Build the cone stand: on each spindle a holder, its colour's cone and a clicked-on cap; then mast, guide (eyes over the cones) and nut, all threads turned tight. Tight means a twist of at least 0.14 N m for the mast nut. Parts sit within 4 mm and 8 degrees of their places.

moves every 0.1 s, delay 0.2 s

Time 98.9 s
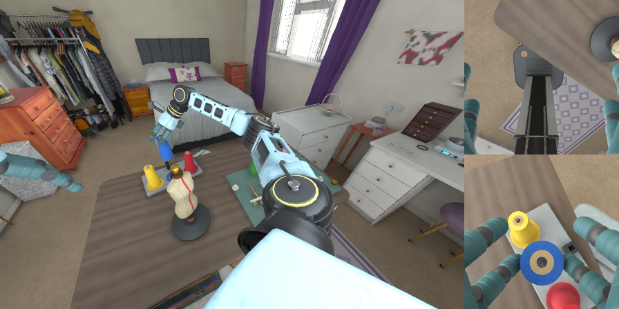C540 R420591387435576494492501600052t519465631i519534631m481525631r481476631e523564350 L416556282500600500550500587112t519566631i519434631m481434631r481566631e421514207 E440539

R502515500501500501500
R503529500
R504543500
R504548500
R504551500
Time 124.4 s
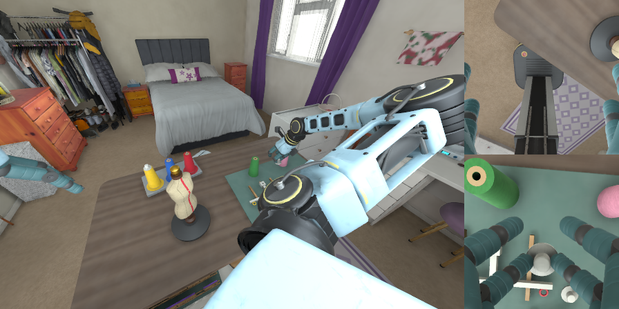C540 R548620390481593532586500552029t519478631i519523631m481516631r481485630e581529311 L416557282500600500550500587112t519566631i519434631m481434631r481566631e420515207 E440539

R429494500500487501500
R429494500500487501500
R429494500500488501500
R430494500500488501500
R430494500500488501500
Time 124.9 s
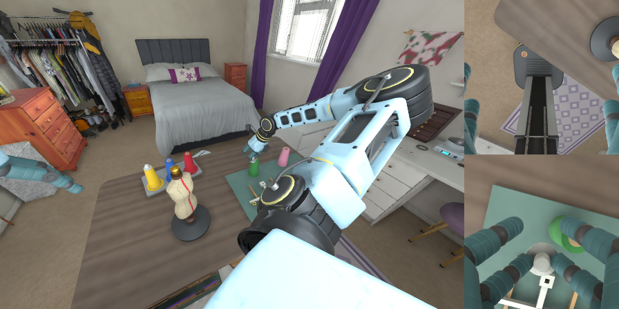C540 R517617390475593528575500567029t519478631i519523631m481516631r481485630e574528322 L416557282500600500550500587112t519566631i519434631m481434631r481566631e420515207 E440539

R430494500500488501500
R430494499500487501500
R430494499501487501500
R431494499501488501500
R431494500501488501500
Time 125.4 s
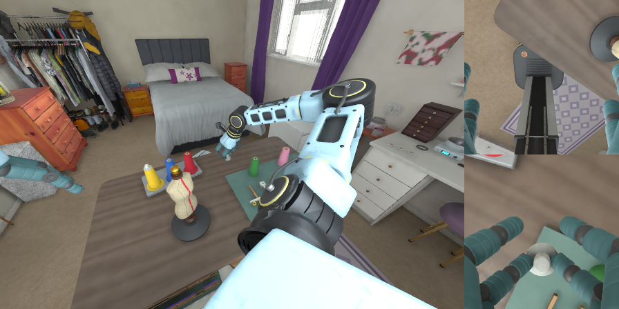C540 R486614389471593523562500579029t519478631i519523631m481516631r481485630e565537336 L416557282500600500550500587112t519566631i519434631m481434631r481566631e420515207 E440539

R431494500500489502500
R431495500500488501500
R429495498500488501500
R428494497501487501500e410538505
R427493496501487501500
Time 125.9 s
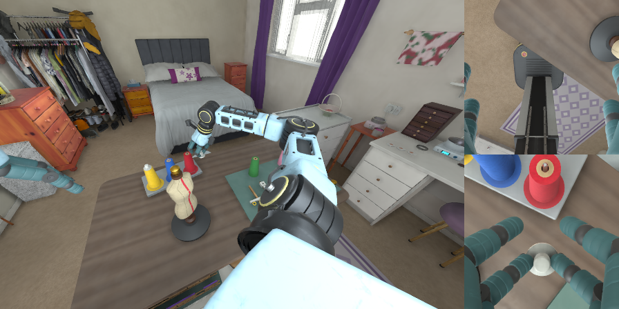C540 R457611390467593517547501588029t519478631i519523631m481516631r481485630e547567347 L416557282500600500550500587112t519566631i519434631m481434631r481566631e420515207 E440539

R429494497502487501500
R439505497502489500500
R453516498502491500500
R472518499
hold
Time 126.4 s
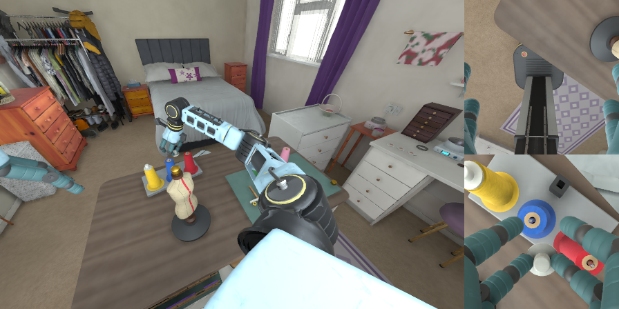C540 R427609389464593510531501595029t519478631i519523631m481516631r481485630e515577347 L416557282500600500550500587112t519566631i519434631m481434631r481566631e421515207 E440539

hold
hold
R503501499500500501500
hold
hold
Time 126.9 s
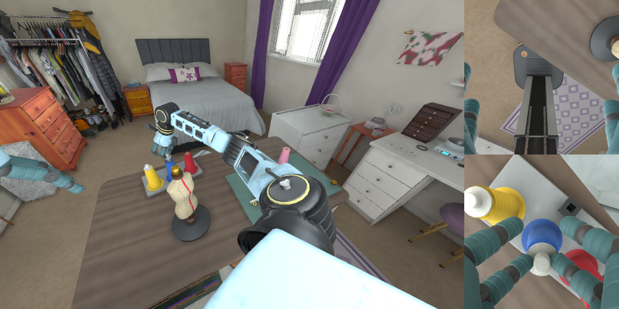C540 R419614388464593510526500596029t519478631i519523631m481516631r481485630e508577345 L416557282500600500550500587112t519566631i519434631m481434631r481566631e421515207 E440539

R503502500
R503504501498500500500
R503506501497500500500
R503507501
R503508500
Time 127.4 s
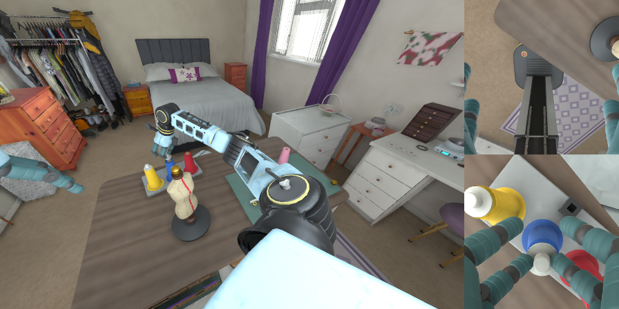C540 R419614388463593509526501596029t519478631i519523631m481516631r481485630e508577345 L416557282500600500550500587112t519566631i519434631m481434631r481566631e421515207 E440539

R503508499499500500500
R503508499
R503508499
R503507500
hold
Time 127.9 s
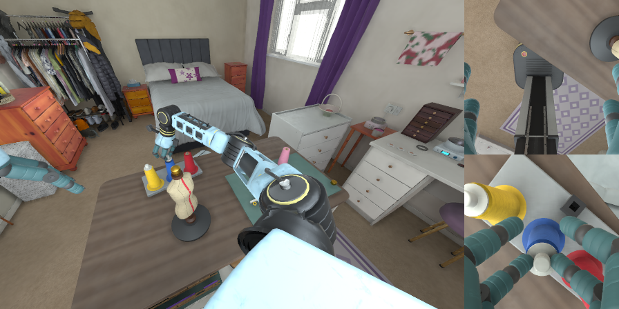C540 R419617388464593507526503596029t519478631i519523631m481516631r481485630e507578345 L416557282500600500550500587112t519566631i519434631m481434631r481566631e421515207 E440539

hold
hold
R503502499
R503505499
R503507499
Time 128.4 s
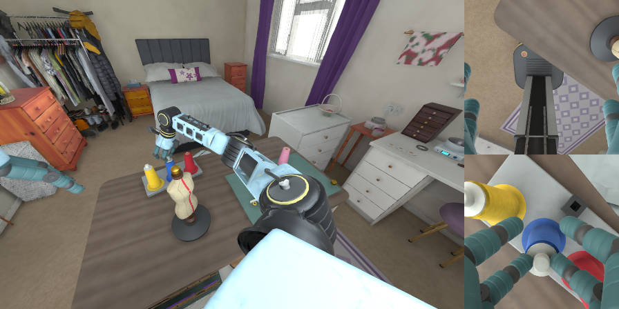C540 R419618389464593507526503596029t519478631i519523631m481515630r481485630e507578345 L416557282500600500550500587112t519566631i519434631m481434631r481566631e421515207 E440539

R503509500
R503511500
R502512500
R503514500
R503517500
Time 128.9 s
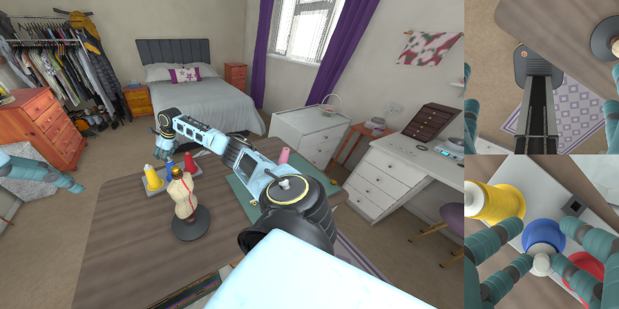C540 R419619389463593507526503596029t519478631i519523631m481515630r481485630e506579345 L416557282500600500550500587112t519566631i519434631m481434631r481566631e420515207 E440539

R503519500
R503521500
R503523500
R502503502499500500500
hold
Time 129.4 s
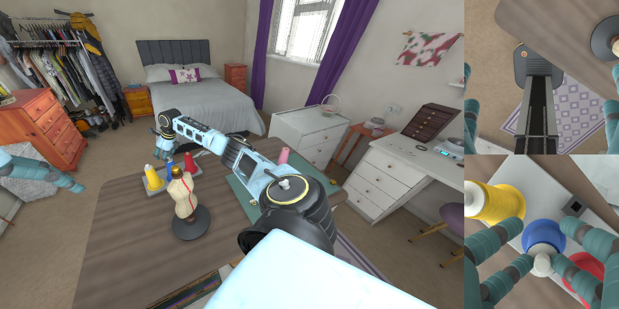C539 R419620390463593507526503597029t519478631i519523631m481516630r481485629e506579346 L416557282500600500550500587112t519566631i519434631m481434631r481566631e420515209 E440539

hold
L502500501
hold
Rm500486494r500519492
R503503499
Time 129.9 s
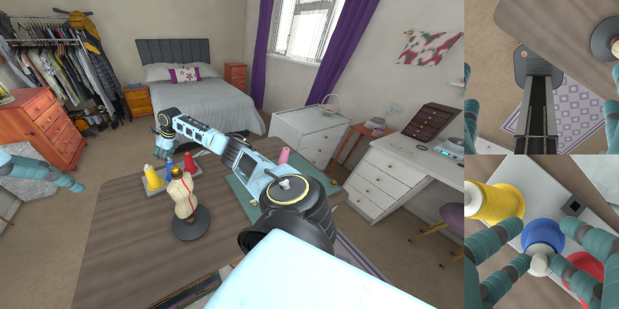C540 R419619389464593506526503597029t519478631i519523631m481513629r481483630e506578345 L416557282500600500550500587112t519566631i519434631m481434631r481566631e420515207 E440539

R503501498 L502501501
R503498498
hold
R503498499
hold
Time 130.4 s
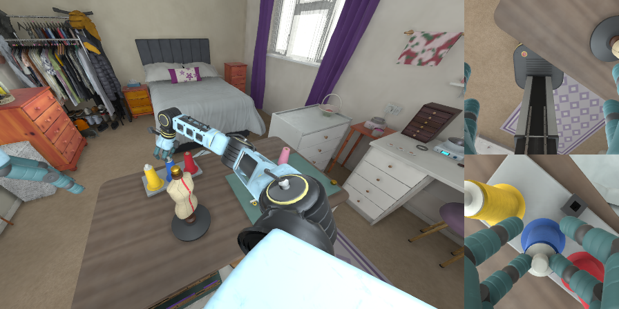C540 R419619389464593507526503597029t519478631i519523631m481514630r481484630e507579344 L416557282500600500550500587112t519566631i519434631m481434631r481566631e420515207 E440539

hold
Rm500510499r500489500
Rm500508498r500490499
Rm500507498
Rm500508501r500494500
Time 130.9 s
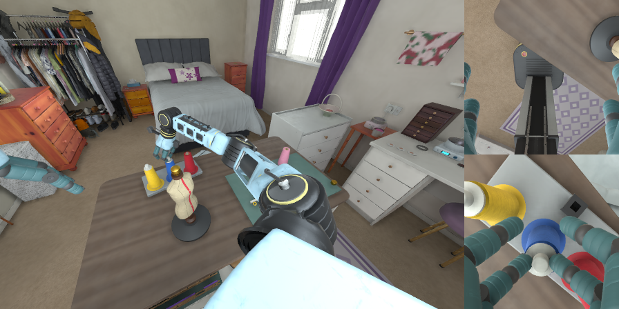C540 R419618388463593507526503597029t519478631i519523631m481516629r481482630e507579344 L416557281500600500550500587112t519566631i519434631m481434631r481566631e421515206 E440539

Rm500504502r500499501
Rr500501501
Rm500500502r500502501
hold
hold
hold
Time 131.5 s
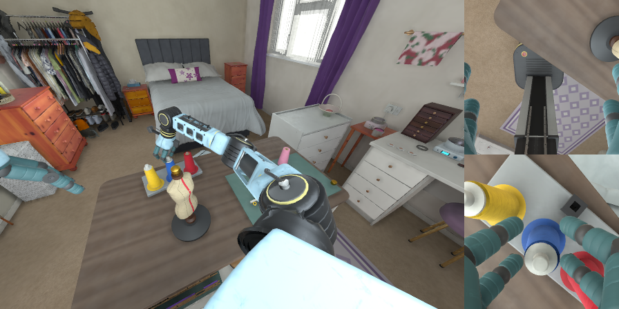C540 R419618389463593507526503597029t519478631i519523631m481525631r481476631e507578344 L416557281500600500550500587112t519566631i519434631m481434631r481566631e420515206 E440539

hold
hold
hold
R502500498
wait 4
R503497500e488494497 L502497500e496501501
R503491500e488488497 L502491500e496495501
R503483499e487480497 L502483500e496487501
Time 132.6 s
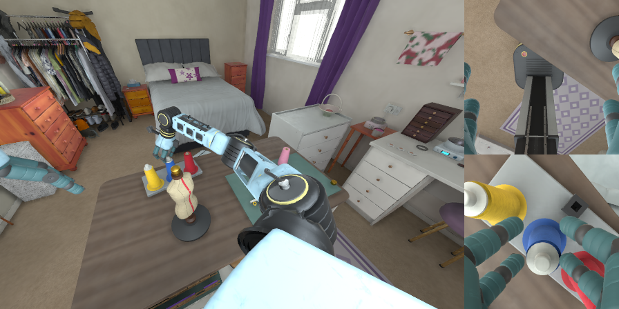C540 R419618388463593507526503597029t519478631i519523631m481524631r481476631e507579345 L416557281500600500550500587112t519566631i519434631m481434631r481566631e420515207 E440539

R503476499e487474496 L503475500e497481501
R503470499e487470497 L503470500e497478502
R503469499e486470497 L503469501e498477502
R503471499e486470496 L502471501e497478502
R503474500e486471496 L502473501e496478501
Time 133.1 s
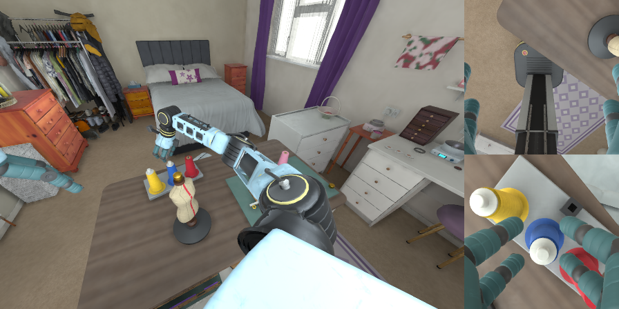C540 R419617388463593507526503597029t519478631i519523631m481524631r481476631e507579345 L416556281500600500550500587112t519566631i519434631m481434631r481566631e421516207 E440539

R503475500e487471496 L502474500e495478501
R503475500e487471496 L503474500e496478500
R503475499e487471496 L503474500e496478501
R503474499e486471496 L503474500e496478501
R503474499e486471496 L502474501e496478501
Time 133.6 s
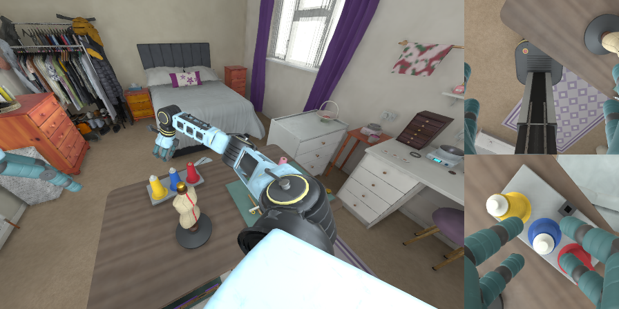C540 R420616388463593507526503597029t519478631i519523631m481524631r481476631e508579345 L417555281500600500550500587112t519566631i519434631m481434631r481566631e421515207 E440539

R503474499e486470496 L502474501e496478501
R503474499e486470496 L502473501e496478501
R503476500e486471496 L503476500e495478500
R503482500e486474495 L503481500e494481499
R503490499e486482495 L503489500e494489500
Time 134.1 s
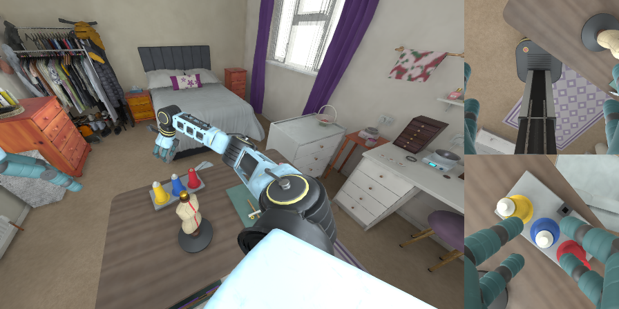C540 R420617388463593507526503597029t519478631i519523631m481524631r481476631e508579345 L417555282500600500550500587112t519566631i519434631m481434631r481566631e421515207 E440539

hold
hold
hold
R514490499500502500500m500498500r500502500
R527483498500504500500
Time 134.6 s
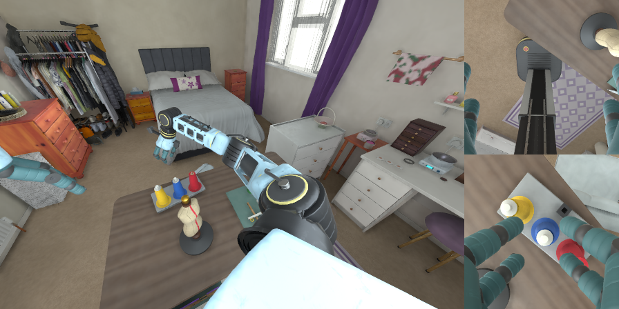C540 R420619388463593507526503597029t519478631i519523631m481524631r481476631e508579345 L417557282500600500550500587112t519566631i519434631m481434631r481566631e421515207 E440539

R545490496500507500500r500501500
R559506495500508500500
R567520495500509500500
R570525495499509500500
R570527495499510500500
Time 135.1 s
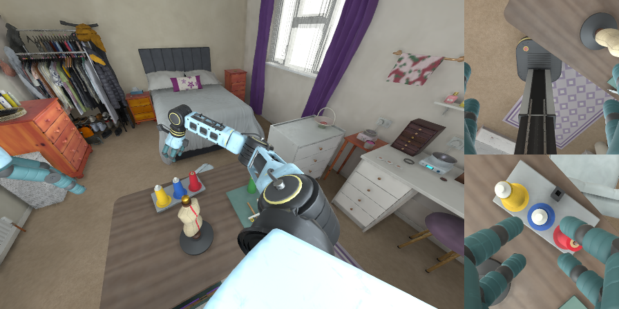C540 R434616387464593510533502594029t519478631i519523631m481522631r481478631e521579347 L417557282500600500550500587112t519566631i519434631m481434631r481566631e421515207 E440539

R570527494499510500500e558468497
R571527493500510499500 L501501500
R571527492500509499500
R570526492500509499500
R569526493499509500500
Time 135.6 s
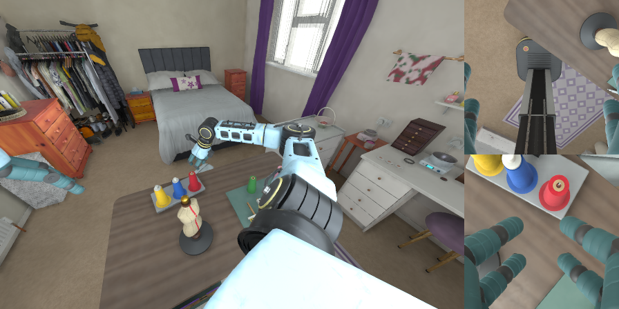C540 R460627385466593516546502589029t519478631i519523631m481522631r481478631e550568346 L416557281501600500550500587112t519566631i519434631m481434631r481566631e420515206 E440539

R568525494499509500500
R568526495499509500500
R569526495500509499500
R570526495500509499500
R571526495500510499500
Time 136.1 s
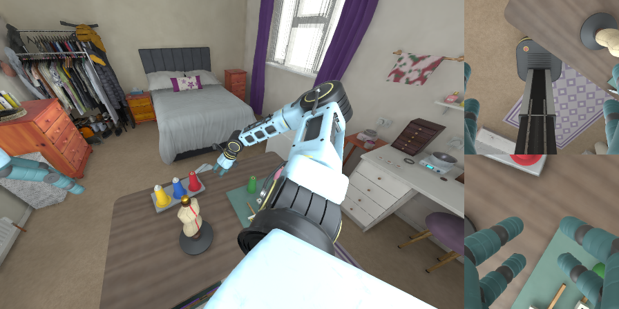C540 R488637382468593520558502582029t519478631i519523631m481522631r481478631e558539341 L416557282500600500550500587112t519566631i519434631m481434631r481566631e420515207 E440539

R570525496500510499500
R570525497500510499500
R570524498500509499500
R572524499500510499500e515508494
R573524500500510499500e529516487
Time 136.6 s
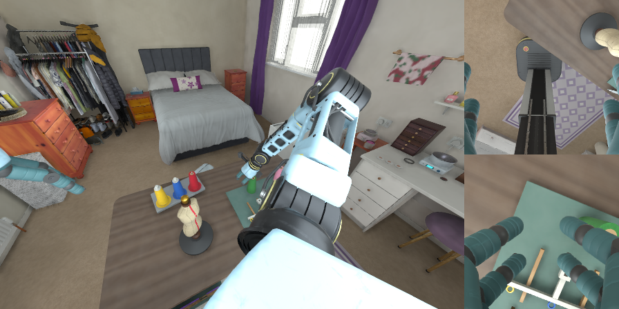C540 R516648380472593526569500573029t519478631i519523631m481522631r481478631e560531337 L416557282500600500550500587112t519566631i519434631m481434631r481566631e420515207 E440539

R574524500500510499500e540524479
R575525498500509499500
R574526497500509500500
R572526496500509500500
R571527496500510500500
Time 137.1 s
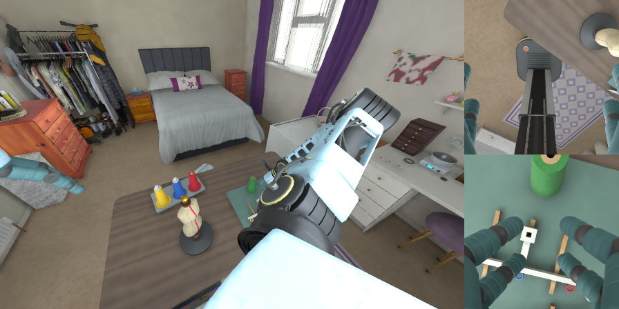C540 R543658378477593530578499563029t519478631i519523631m481522631r481478631e573539330 L416557282501600500550500587112t519566631i519434631m481434631r481566631e420515207 E440539

R568528495500510500500
R562531495500509500500
R553533495500507500500
R536526497
R520515500
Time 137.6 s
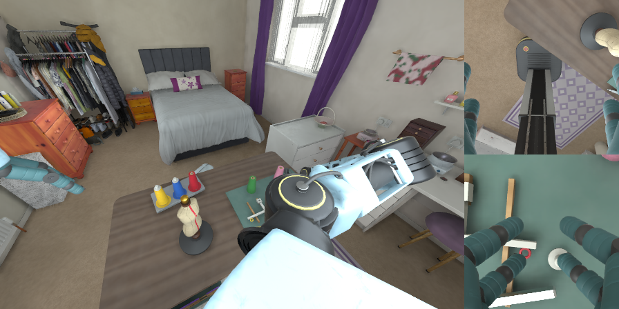C540 R570669375480593532586500552029t519478631i519523631m481522631r481478631e588557312 L416557282501600500550500587112t519566631i519434631m481434631r481566631e420515207 E440539

R508506501500501499500
hold
hold
R503502502
R503508502
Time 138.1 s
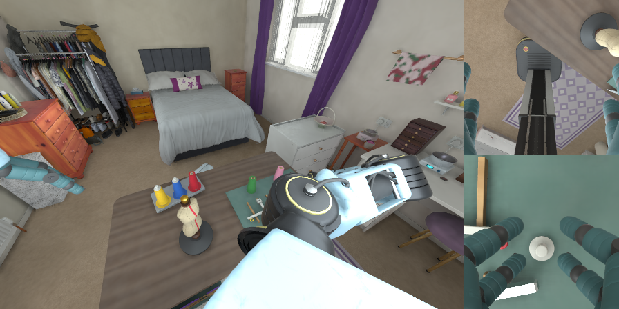C540 R576674374482593533587500549029t519478631i519523631m481522631r481478631e590565307 L416557282500600500550500587112t519566631i519434631m481434631r481566631e420515207 E440539

R503516503e498516499
R503525502499500500500e498532488
R503527502e496537487
R504525501e494532490
R503522501e493525494
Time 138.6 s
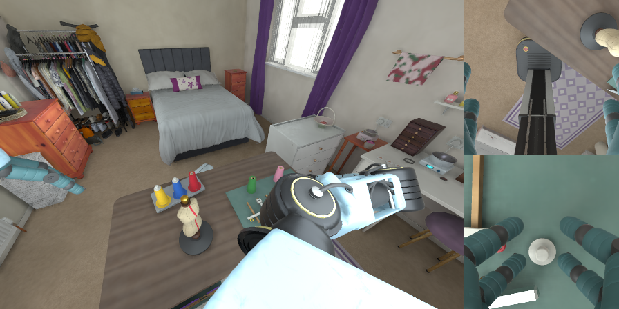C540 R576679375481593533587500549029t519478631i519523631m481522631r481478631e589571305 L416557282500600500550500587112t519566631i519434631m481434631r481566631e420515207 E440539

R503518501e494518497
hold
hold
R503503501
hold
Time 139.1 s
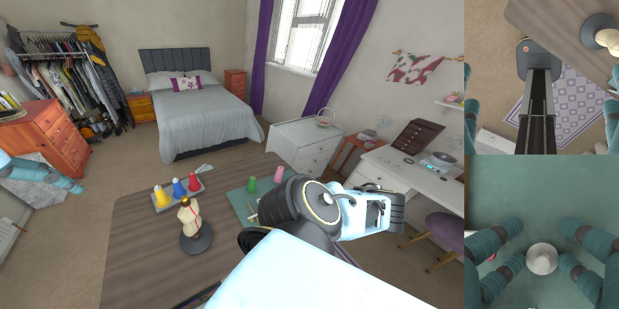C540 R576686375482593532587500549029t519478631i519523631m481522631r481478631e587584301 L416557282500600500550500587112t519566631i519434631m481434631r481566631e420515207 E440539

hold
Rm500489500r500510500
Rm500483495r500516495
Rm500483494r500517495
Rm500483493r500517493
Rm500483493
hold
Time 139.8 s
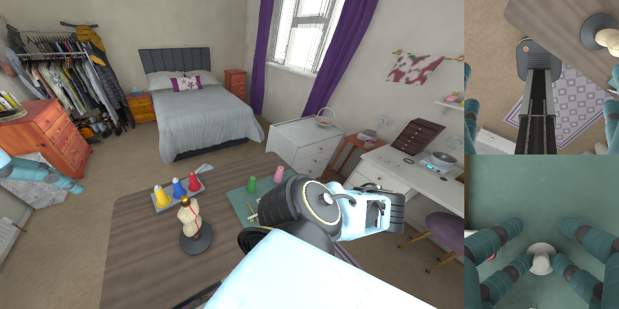C540 R576686375482593532587500549029t519478631i519523631m481515631r481484630e587584301 L416557282500600500550500587112t519566631i519434631m481434631r481566631e420515207 E440539

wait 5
R503503502
R503503503
hold
hold
hold
R502480502
R500458503
R491442505e517436506
R478442506500499501500e511436513
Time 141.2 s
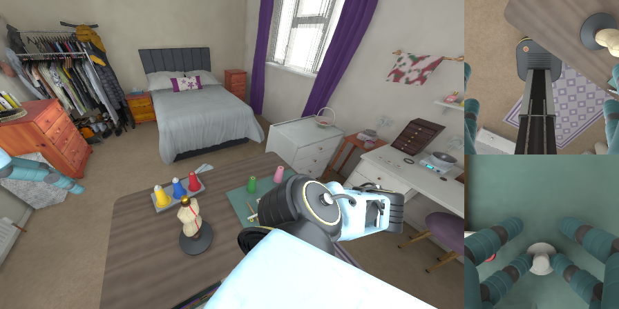C540 R576685375482593532587500549029t519478631i519523631m481515631r481484630e587583301 L416557282500600500550500587112t519566631i519434631m481434631r481566631e420515207 E440539

R460455509500495501500
R446470511499491501500
R438483514500489500500
R435489515500490500500e485485536
R434492515500491500500e482494537
